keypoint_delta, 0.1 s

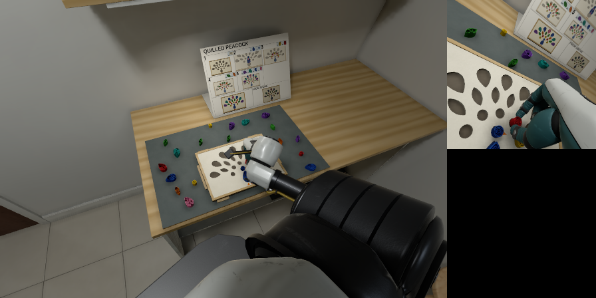R 98 659 448, 0 100 0, -11 0 99, 4, tips 15 32 124, 16 59 126, 7 44 69, -10 41 62, -21 40 56. Base. Head -40 52. Camera 700, 1 80 60, 100 -1 0

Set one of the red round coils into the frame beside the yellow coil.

R500503500500500505501500496t500505499i500496499m500500500r500500500l500500500 B500500500
